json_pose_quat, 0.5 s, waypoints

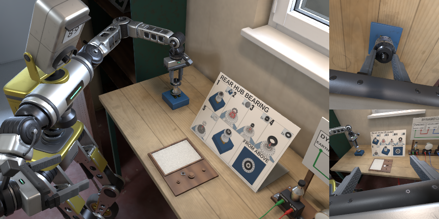R 321 -374 441, 47 84 -26, 88 -46 10, 110. L 356 469 144, 0 0 -100, -72 -69 0, 36. Base. Camera 664 -742 1019, -22 73 -65, 96 29 0
{"right": {"position": [0.321, -0.374, 0.441], "rotation": [0.279, -0.663, -0.437, -0.540], "gripper": 0.110}, "left": {"position": [0.356, 0.469, 0.144], "rotation": [0.001, 0.920, -0.392, 0.002], "gripper": 0.036}, "base": [0.000, 0.000, 0.000]}

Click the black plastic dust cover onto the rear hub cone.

{"right": {"position": [0.321, -0.373, 0.441]}, "left": {"position": [0.355, 0.469, 0.132], "rotation": [0.001, 0.920, -0.391, 0.001], "gripper": 0.000}}
